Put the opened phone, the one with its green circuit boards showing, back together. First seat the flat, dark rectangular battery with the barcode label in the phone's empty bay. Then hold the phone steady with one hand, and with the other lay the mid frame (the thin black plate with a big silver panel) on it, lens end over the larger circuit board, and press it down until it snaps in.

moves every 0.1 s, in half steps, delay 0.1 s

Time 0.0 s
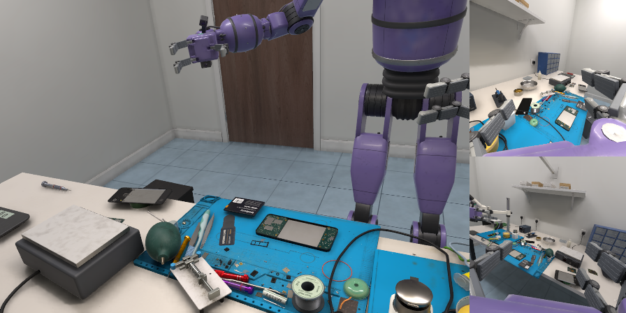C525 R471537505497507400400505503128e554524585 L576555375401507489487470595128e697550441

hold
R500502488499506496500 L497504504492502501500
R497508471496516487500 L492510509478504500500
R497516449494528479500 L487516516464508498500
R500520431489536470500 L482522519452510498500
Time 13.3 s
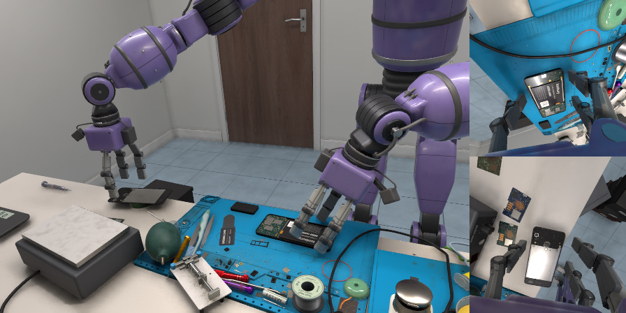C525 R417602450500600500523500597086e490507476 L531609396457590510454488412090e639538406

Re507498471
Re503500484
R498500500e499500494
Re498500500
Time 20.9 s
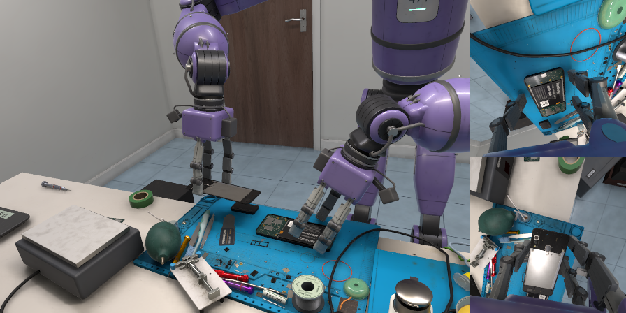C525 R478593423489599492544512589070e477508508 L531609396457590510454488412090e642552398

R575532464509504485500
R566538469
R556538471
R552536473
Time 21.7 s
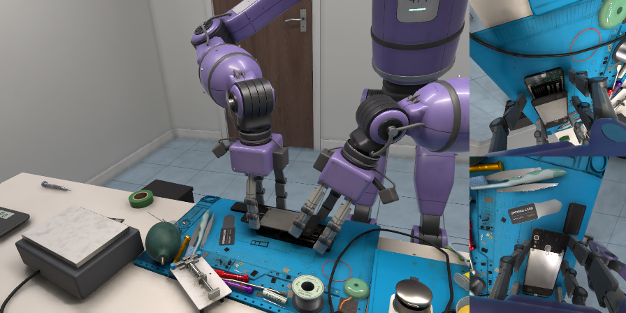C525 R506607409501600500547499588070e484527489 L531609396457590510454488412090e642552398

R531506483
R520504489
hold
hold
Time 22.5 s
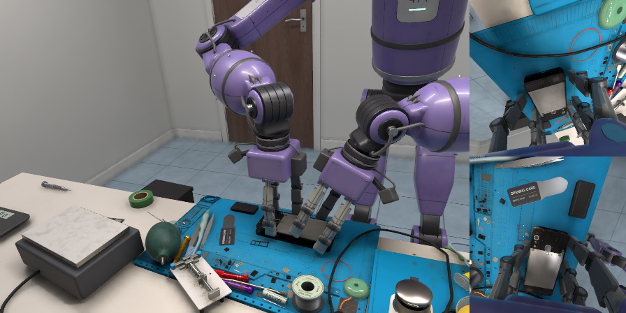C525 R513608405501600500547500588070e487531484 L531609396457590510454488412089e642552398

hold
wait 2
L500500500500500500497
hold
hold
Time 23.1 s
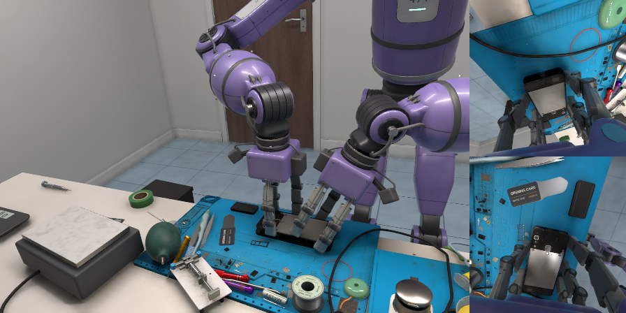C525 R513608405501600500547500588070e487531484 L531609396457590510454488412074e642552398

hold
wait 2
R500504500
R500508500
R500510500
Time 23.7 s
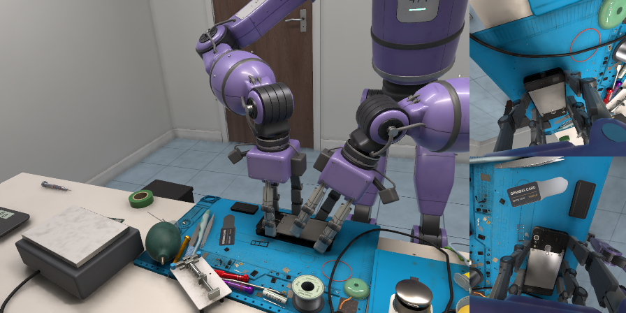C525 R513609405501600500547500588070e487531484 L531609396457590510454488412074e642552398

R500508500500500500510
hold
hold
hold
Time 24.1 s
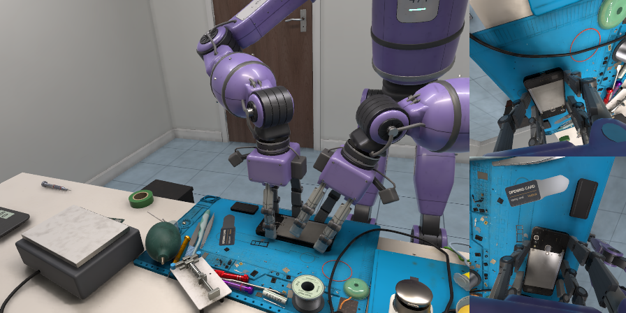C525 R513610405501600500547500588070e488531484 L531609396457590510454488412074e642552398

hold
hold
hold
R500492500
R500486500500500500465
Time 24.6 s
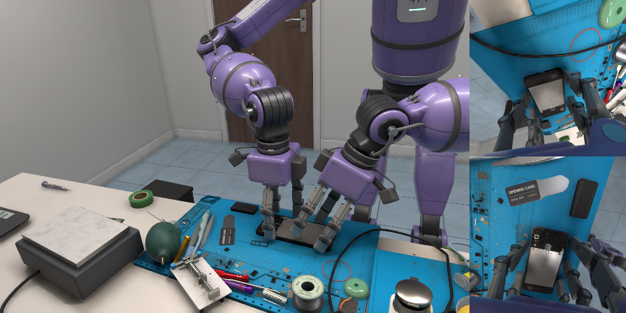C525 R513610405501600500547500588080e488531484 L531609396457590510454488412074e642552398

hold
R500496500
hold
hold
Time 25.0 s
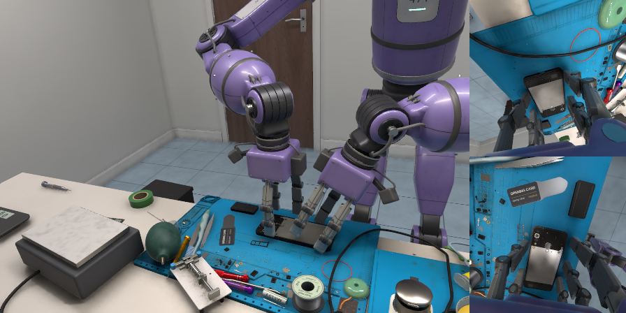C525 R513608405501600500547499588073e487531484 L531609396457590510454488412074e642552398

hold
hold
hold
R500506500
R500512500
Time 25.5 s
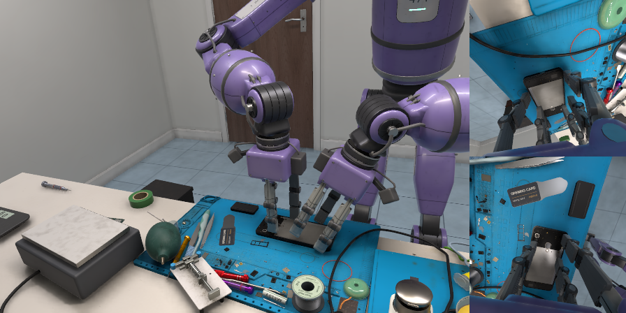C525 R513608405501600500547500588045e487531484 L531609396457590510454488412074e642552398

R500514500
R500514500
R502520502
R502526502
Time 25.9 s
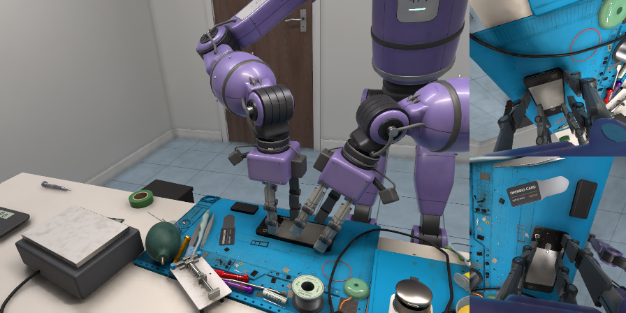C525 R513609405500600500547500588046e488531484 L531609396457590510454488412074e641552398

R502530502500500500497
R502532502500500500508
hold
hold
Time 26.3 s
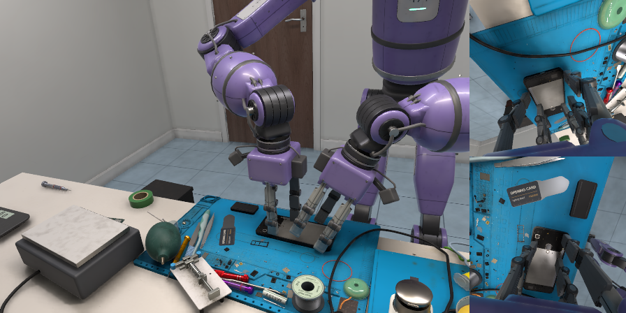C525 R513609405500600501547499588046e488531483 L531609396457590510454488412074e641552398

R501534504498500500510
R501532504498500500497
R501530504500500500490
hold
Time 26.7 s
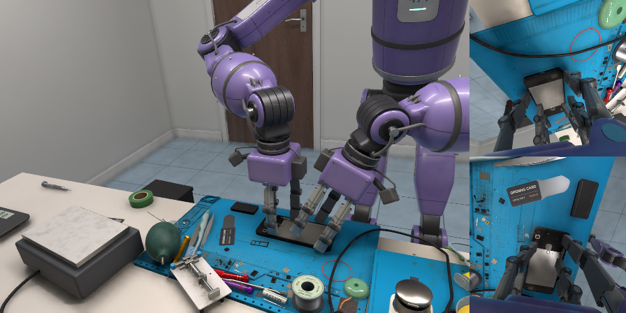C525 R513610405500600500547500588055e488532483 L531609396457590510454487412074e641552398

hold
hold
R501522504
R501514504498500500497
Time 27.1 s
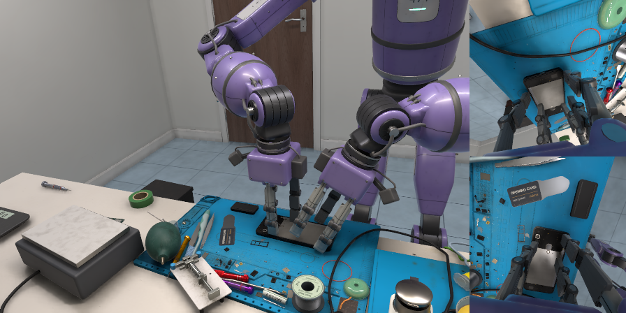C525 R513609405500600501547500588046e488531483 L531609396457590510454487412074e641552398

R501508504
R501504504
R499502504
hold
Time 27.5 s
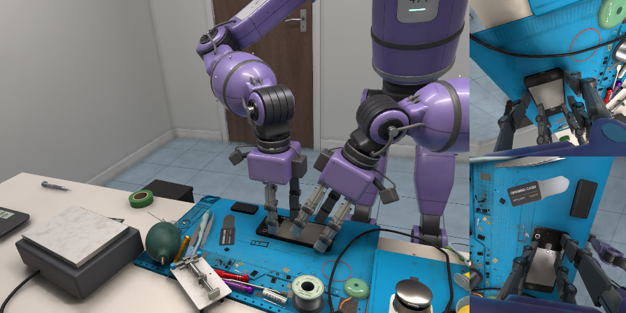C525 R513609405500600500547500588043e487531484 L531609396457590510454488412074e642553397

R497504504
R497504504
hold
hold
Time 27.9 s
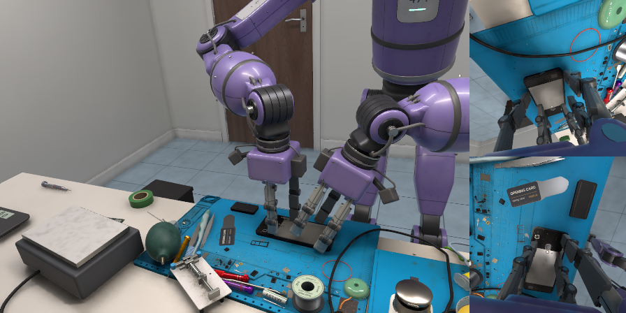C525 R513609405500600500547500588044e487531484 L531609396457590510454488412074e642552398

R500500500
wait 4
R500504502
R498506502
R498502502
R498496502
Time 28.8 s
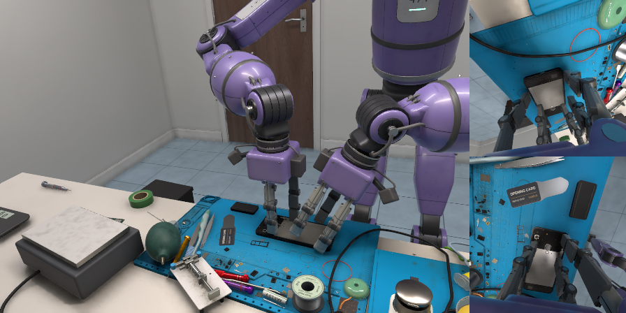C525 R512609405500600500547500588044e487531485 L531609396457590510454488412074e642552398

hold
hold
hold
R500478502498500502500 L500500500500500500516
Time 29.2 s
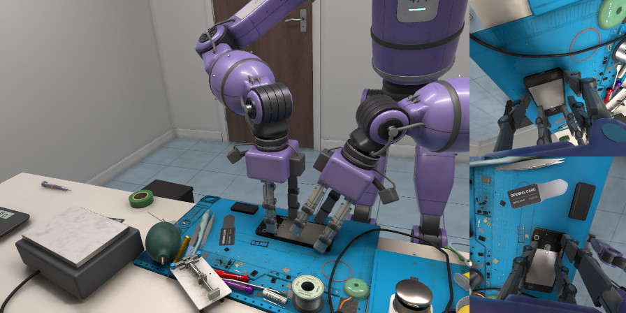C525 R512608406500600500547500588044e487531485 L531609396457590510454488412074e642552398

R497454508495500503540
R487436526488500508540
R480430543483500513540 L502498500
R477428551479500517540 L506486499
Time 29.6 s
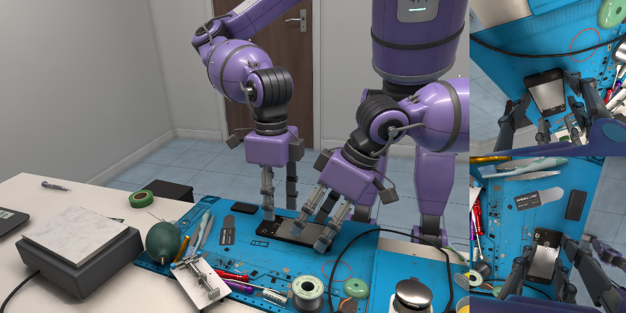C525 R511600408497600495547506588044e484526490 L531609396457590510454488412074e641552398

R477436549479500515538 L515474495
R483450538482500511500 L531462483
R487464526488500508500 L547458474
R494482513495500505500 L554462471
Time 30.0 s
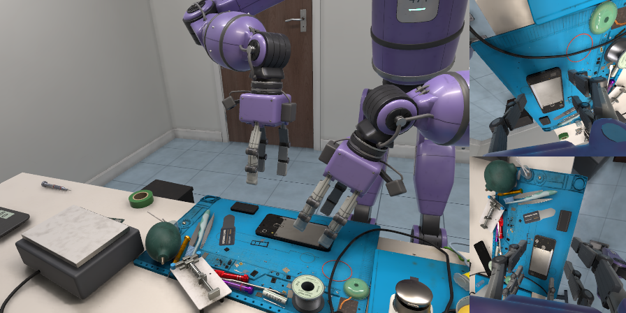C525 R506586418486597480546525586084e478514505 L535604395457590509454487412090e645551395

L554470471
L543478477
L529484483
L516492493
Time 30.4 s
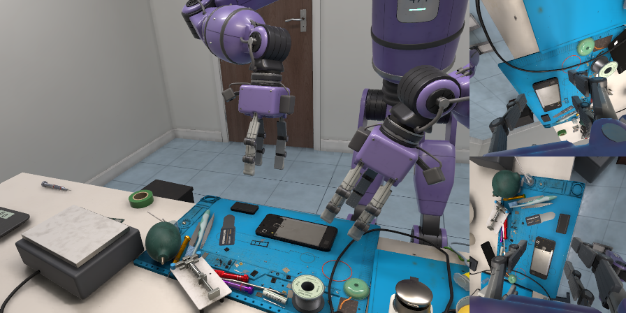C525 R506583420484596477545528585085e477511508 L546596389457590509454487412090e656548392

R500500502
hold
hold
hold
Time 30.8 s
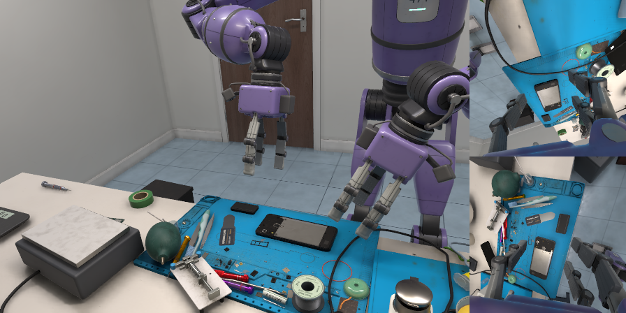C525 R506583420484596477545528585084e477511508 L548595388457590510454488412090e658547391

hold
hold
hold
hold
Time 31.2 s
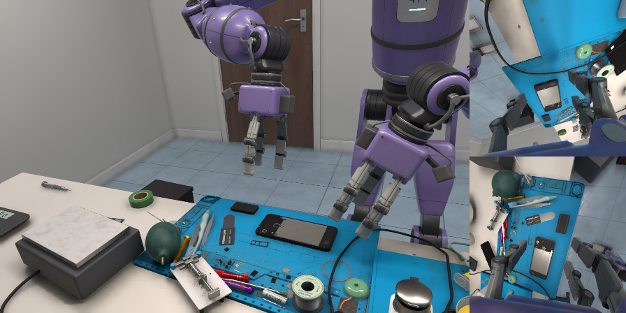C525 R506583420484596477545528585084e477511508 L548595388457590510454488412090e658547391

hold
hold
hold
hold
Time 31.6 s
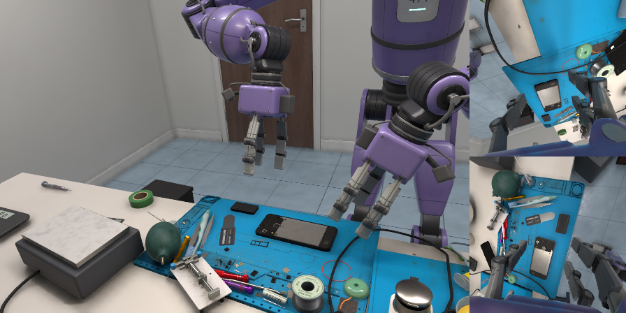C525 R506583420484596477545528585084e477511508 L548595388457590510454488412090e658547391

done
